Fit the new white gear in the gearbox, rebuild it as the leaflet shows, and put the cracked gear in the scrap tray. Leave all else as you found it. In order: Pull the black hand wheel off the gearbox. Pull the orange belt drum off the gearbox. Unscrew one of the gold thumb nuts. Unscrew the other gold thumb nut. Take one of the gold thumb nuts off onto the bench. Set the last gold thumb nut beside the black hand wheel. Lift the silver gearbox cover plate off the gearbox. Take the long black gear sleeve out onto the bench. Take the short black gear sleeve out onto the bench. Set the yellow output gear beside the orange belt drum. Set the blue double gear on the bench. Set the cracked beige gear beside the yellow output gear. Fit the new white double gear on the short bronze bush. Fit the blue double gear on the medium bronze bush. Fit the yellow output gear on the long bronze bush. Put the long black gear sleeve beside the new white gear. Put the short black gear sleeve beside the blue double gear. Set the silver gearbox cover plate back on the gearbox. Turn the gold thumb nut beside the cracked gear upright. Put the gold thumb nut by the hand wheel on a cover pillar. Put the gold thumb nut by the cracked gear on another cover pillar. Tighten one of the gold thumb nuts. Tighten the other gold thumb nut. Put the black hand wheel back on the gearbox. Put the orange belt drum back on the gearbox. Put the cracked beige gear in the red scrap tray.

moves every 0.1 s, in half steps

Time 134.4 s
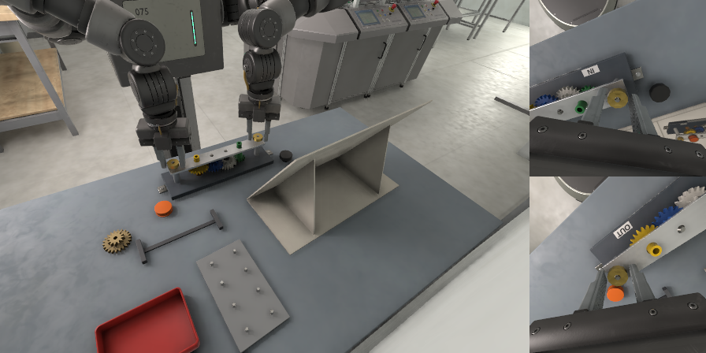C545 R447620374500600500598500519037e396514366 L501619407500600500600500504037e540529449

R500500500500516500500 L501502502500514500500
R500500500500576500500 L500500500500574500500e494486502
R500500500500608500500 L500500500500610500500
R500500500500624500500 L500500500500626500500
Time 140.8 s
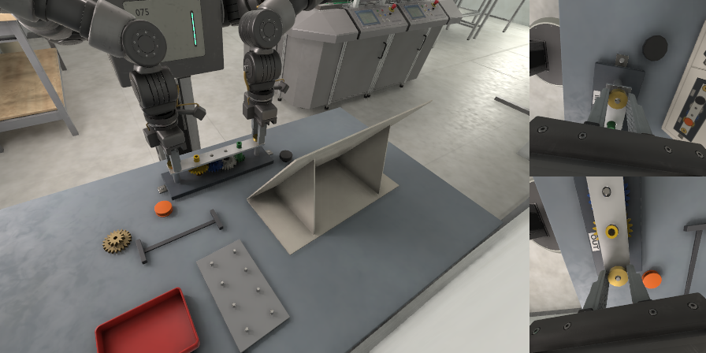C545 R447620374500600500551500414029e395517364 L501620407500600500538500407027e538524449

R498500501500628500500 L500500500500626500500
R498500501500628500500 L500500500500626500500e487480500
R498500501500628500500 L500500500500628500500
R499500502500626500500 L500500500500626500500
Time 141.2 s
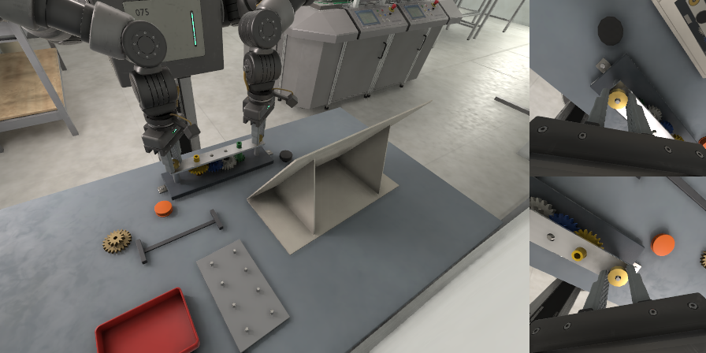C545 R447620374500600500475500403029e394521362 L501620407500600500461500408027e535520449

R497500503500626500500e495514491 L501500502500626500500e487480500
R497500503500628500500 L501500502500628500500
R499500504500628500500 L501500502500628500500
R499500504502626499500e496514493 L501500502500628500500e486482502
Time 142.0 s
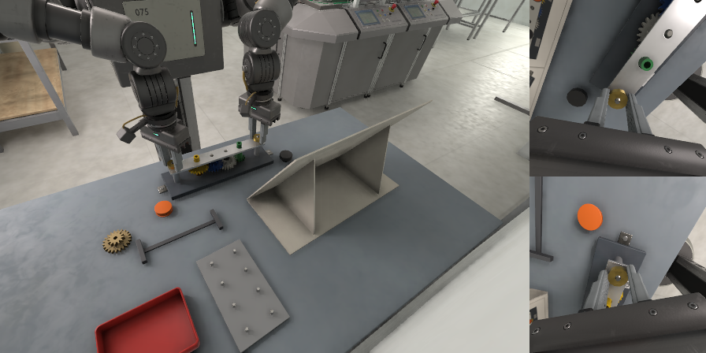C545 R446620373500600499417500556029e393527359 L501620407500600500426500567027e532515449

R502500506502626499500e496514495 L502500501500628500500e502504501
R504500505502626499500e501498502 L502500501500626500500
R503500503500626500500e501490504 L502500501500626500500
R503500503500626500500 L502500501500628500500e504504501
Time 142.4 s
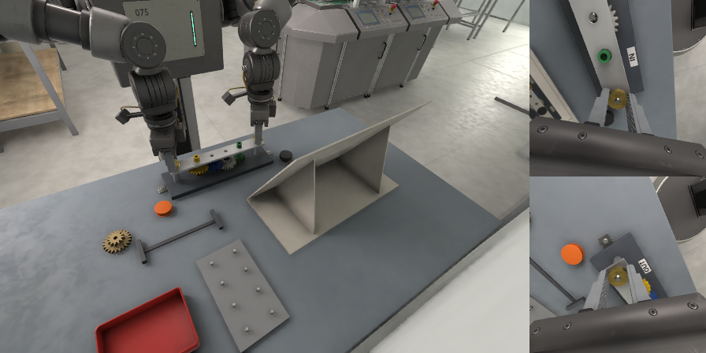C545 R446620374500600500492500600029e392528359 L501620407500600500507500600027e531514449

R503500503500628500500 L502500499500628500500
R503500503499616498515 L502500499500614500514
R504500501499556498508e499504498 L502500499500556500510
R502500501500484500500 L502500499500486500500
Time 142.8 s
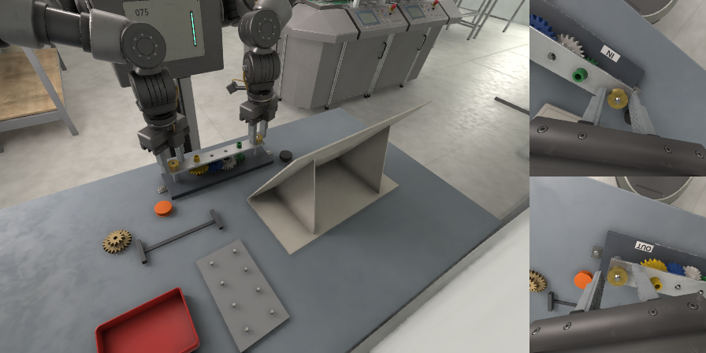C545 R446620374500600500550500587044e392530358 L501620407500600500562500579036e531514449

R502498499500424500500 L502500501500426500500
R500500500500390500500 L500500500500390500500
R500500500500378500500e502484506 L498498501500376500500
R500500500500374500500 L498500499500372500500
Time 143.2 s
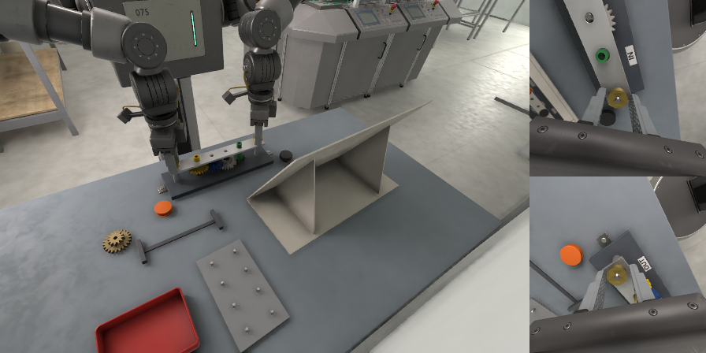C545 R447620374500600500475500597037e393528358 L501620407500600500488500599037e534517449

R500498500500374500500e503478510 L500500500500374500500e511514501
R501500502500372500500 L500500500500374500500
R498500501500372500500 L501500502500372500500
R498500501500374500500e504484507 L501500502500374500500
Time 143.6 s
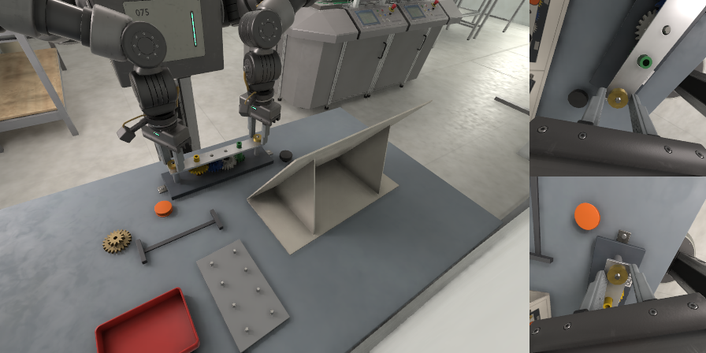C545 R447620374500600500409500541037e393524360 L501620407500600500415500553037e536521449

R500500500500374500500 L500500500500374500500
R500498500500372500500 L500500500500374500500e506514498
R500500500500372500500 L500500500500372500500
R500500500499374498500e505480511 L500498500500374500500
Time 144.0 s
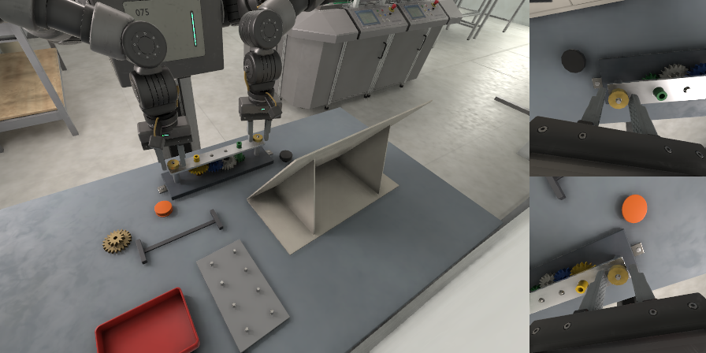C545 R447620374500600500412500453037e394521362 L501620407500600500406500466037e538524449

R501500502499374498500 L498500501500374500500
R500498500500374500500 L500500500500374500500
R500500500500374500500 L500502500502374499500e503514497
R499498498500372500500 L500500500502372499500
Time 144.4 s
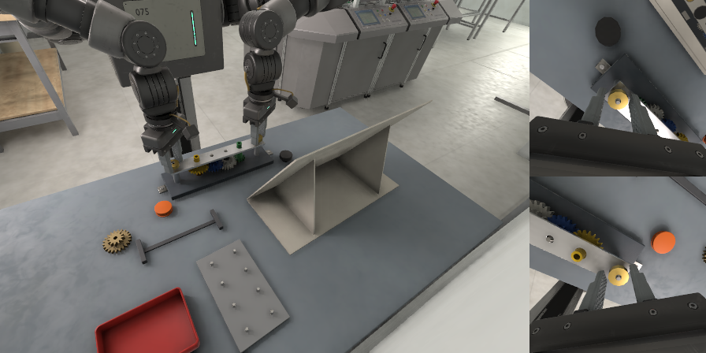C545 R447620374500600500482500402037e395518364 L501620407500600500467500405037e540528449

R500500500500374500500e506480513 L498500501500374500500e498496499
R498500501500374500500e504490505 L498500501500374500500e496492501
R501498502500372500500e500500500 L500498500500372500500
R500500500500374500500 L500498500500374500500e502506499
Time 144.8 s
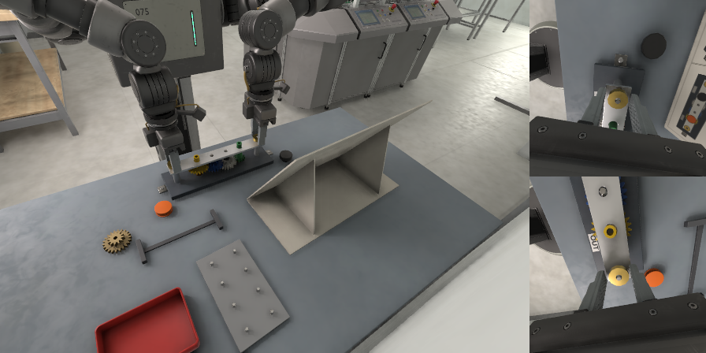C545 R447620374500600500566500425037e396516365 L501620407500600500554500416037e540528449

R499500498500374500500 L500500500500372500500e498496501
R500500500500374500500e498502499 L500500500500374500500
R501498502500372500500 L501500502500374500500
R500500500500382500500 L500500500500382500500e506512500
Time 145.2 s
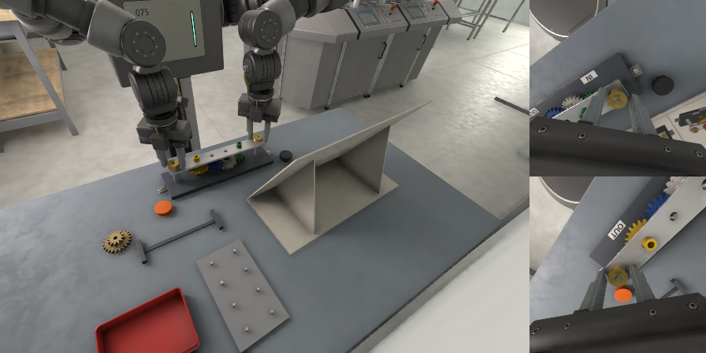C545 R447620374500600500600500504037e396515365 L501620407500600500599500488037e540529449

R500500500500422500500 L500500500500422500500
L500500500500468500500
hold
R499500498500500500500
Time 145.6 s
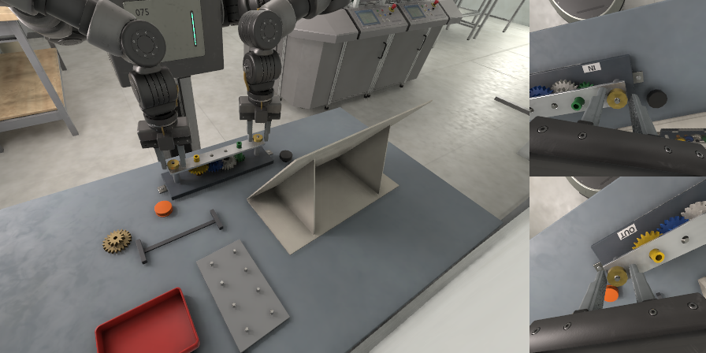C545 R447620374500600500596500527037e396514366 L501620407500600500599500513037e540530449

R499500498
hold
R500500500500512500483 L500500500500512500483
R500498500500532500500 L500500500500532500500
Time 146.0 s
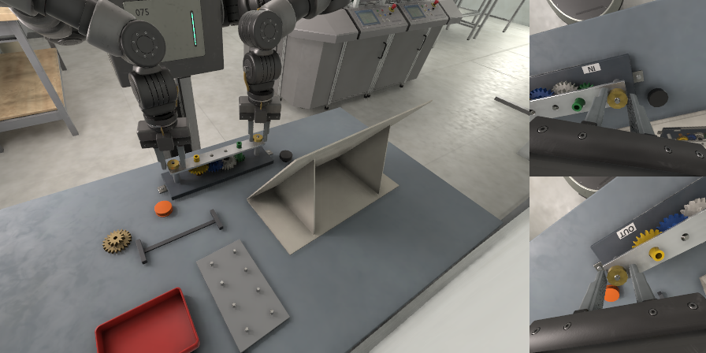C545 R447620374500600500598500521037e396514366 L501620407500600500600500507027e540530449

R500500500500564500500 L500500500500562500500
R501500502500596500500 L501498502500596500500
R501500502500616500500 L501500502500618500500e492482500
R501500502500626500500 L501500502500626500500
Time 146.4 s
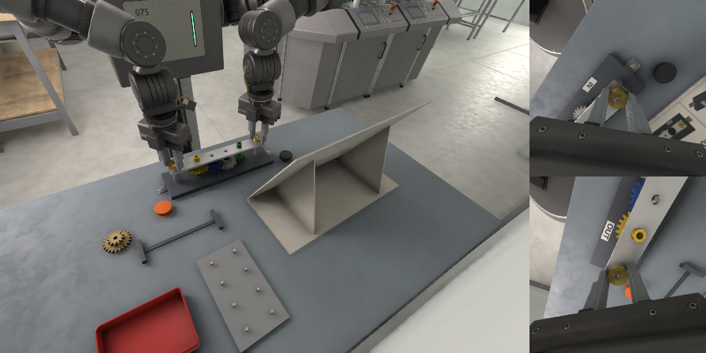C545 R447620374500600500589500454029e395517364 L501620407500600500581500441027e540528449

R501500502500628500500 L500500500500626500490
R501500502500626500500e495514491 L500498500500626500500e490480501
R501500502500628500500 L500498500500628500500
R501500502500626500500 L500498500500626500500
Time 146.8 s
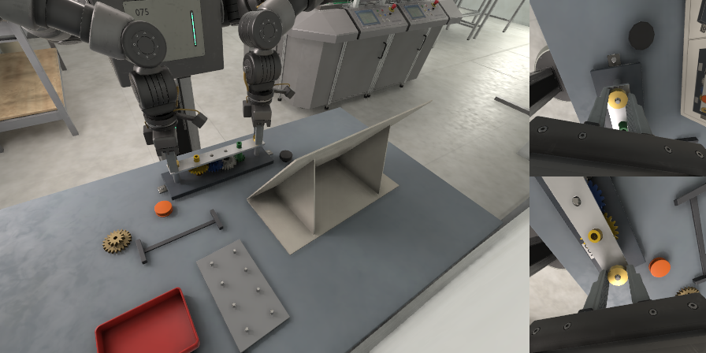C545 R447620374500600500530500404029e394521362 L501620407500600500516500401027e538524449

R501500502500626500500e495514491 L502498499500626500500e488480502
R501500502500626500500 L502498499500626500500
R501500502500626500500 L502498499500628500500
R501500502500624500500e496514493 L502498499500626500500e487480500
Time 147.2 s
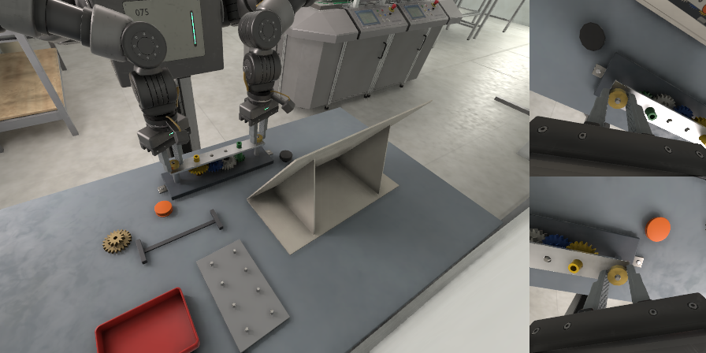C545 R447620374500600500436500424029e393524360 L501620407500600500425500434027e536521449

R501500502500626500500 L502498499500626500500
R501500502500628500500 L500498500498626501500
R501500502500628500500 L500498500498628501500e486478502
R501500502500626500500e496510495 L500498500500628500500
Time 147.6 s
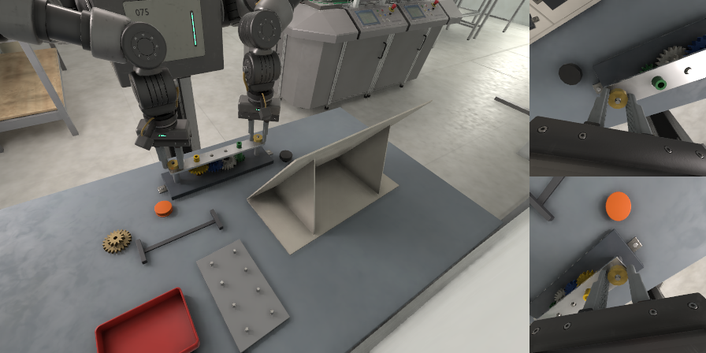C545 R447620374500600500400500503029e392528358 L501620407500600500402500518027e533517449

R501500502500628500500 L500498500500628500500
R501500502500628500500e500500500 L500498500500626500500e501500502
R501500502500626500500e503494503 L500498500500626500500
R501500502500626500500 L500498500500626500500
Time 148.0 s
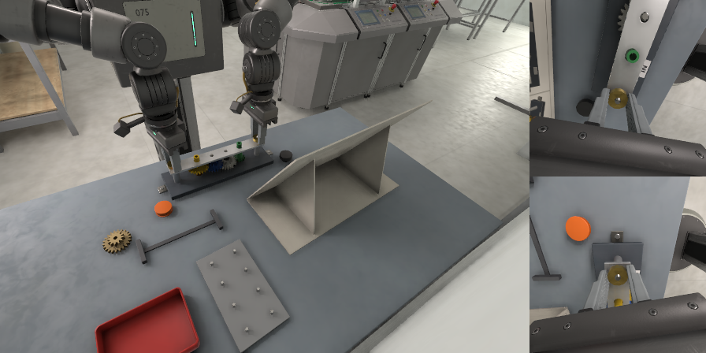C545 R447620374500600500440500580029e392528358 L501620407500600500452500588027e531515449

R501500502500628500500e499510496 L500498500501628502500e505502503
R501500502500628500500e500500500 L500498500501628502500
R501500502500626500500e501490504 L500498500500626500500
R501500502499626498500 L500498500500626500500
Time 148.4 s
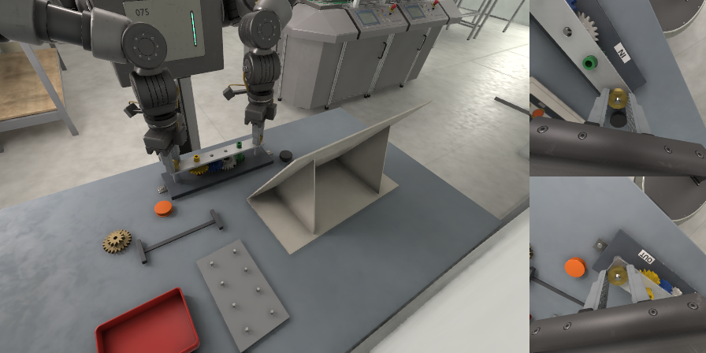C545 R447620374500600500525500597029e393528358 L501620407500600500539500592027e531514449

R501500502499588498514 L500498500500588500514
R501500502500520500508 L500498500500522500510
R501500502500452500500e504488505 L500498500500452500500
R500500500500406500500 L501500502500406500500
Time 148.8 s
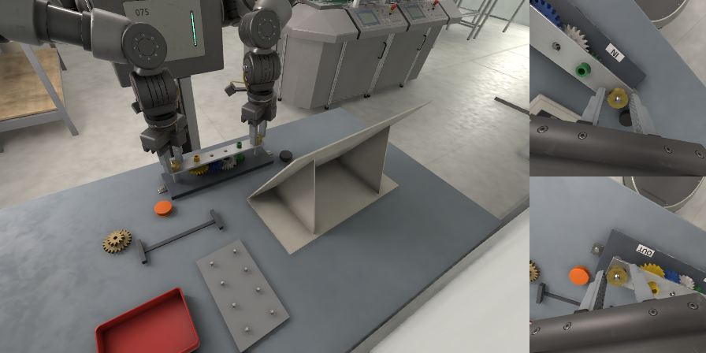C545 R447621374500600500528500596037e393528358 L501620407500600500542500591037e530513449

R500498500500382500500 L501500502500382500500
R500500500500376500500 L501502502500374500500
R500500500500374500500e502482508 L500500500500374500500
R500500500500372500500 L500500500500372500500
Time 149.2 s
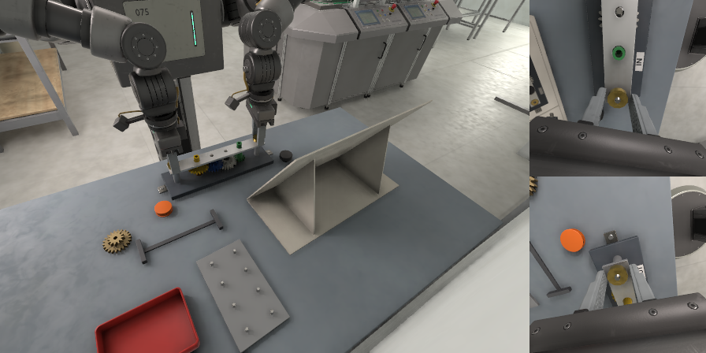C545 R447621374500600500444500583037e393525359 L501620407500600500457500590037e534518449

R501498502500374500500 L500500500500374500500e511514501
R499500502500372500500 L500500500500372500500
R500500500500374500500e505480509 L500500500500374500500
R499500498500374500500 L500500500500374500500
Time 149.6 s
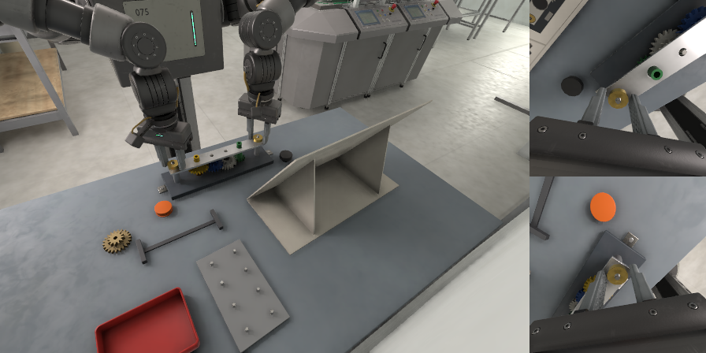C545 R447621374500600500400500508037e394522361 L501620407500600500402500522037e536521449

R500498500500374500500 L500500500500374500500
R500498500500372500500e505482511 L500500500500374500500e506516498
R500500500499374498500 L500500500500374500500
R500500500499374498500 L499500502500374500500
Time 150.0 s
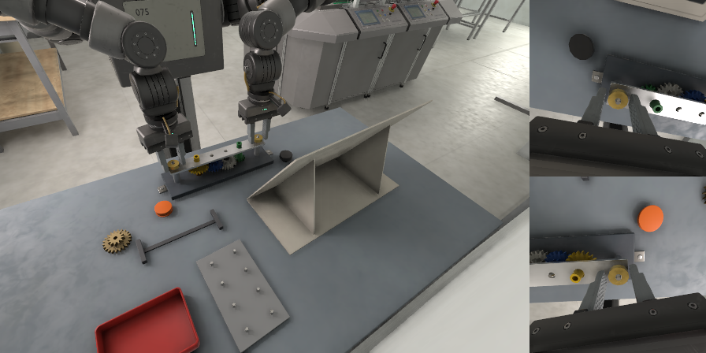C545 R447621374500600500432500427037e395518363 L501620407500600500422499437037e538525449

R498500501500374500500e505482511 L499500502502374499500e506516498
R500498500500374500500 L500500500502374499500
R500500500500374500500 L500500500500374500500
R500500500500374500500e499502498 L500500500500372500500e506512500
